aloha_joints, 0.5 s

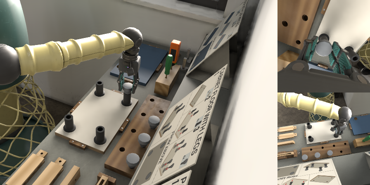R joints 105 5 80 88 105 82 -33, 683 239 116, 1 0 -100, -91 -42 -1, 45. Torso joints 547. Camera 1275 -552 894, -43 64 -63, 79 61 9
[1.826, 0.081, 1.404, 1.540, 1.827, 1.435, -0.579, 0.41, 0.547]

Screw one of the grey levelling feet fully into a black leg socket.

[1.881, 0.067, 1.325, 1.543, 1.889, 1.365, 0.447, 0.32, 0.548]
